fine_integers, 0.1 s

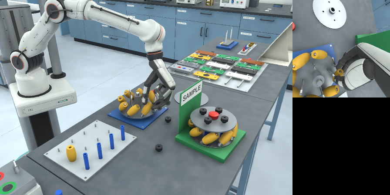R 613 378 74, -8 -52 -85, 51 71 -49, 20, tips 22 46 177, 34 87 178, 9 88 178, -14 61 80, -31 59 72. Camera 1399 -117 616, -75 45 -48, 53 85 -2
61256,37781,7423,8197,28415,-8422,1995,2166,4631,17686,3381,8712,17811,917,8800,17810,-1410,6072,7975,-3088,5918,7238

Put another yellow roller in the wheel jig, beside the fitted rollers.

61217,37861,7498,8195,28420,-8426,653,2266,4631,17686,3381,8712,17910,917,8700,17810,-1419,6061,7908,-3029,5912,7235
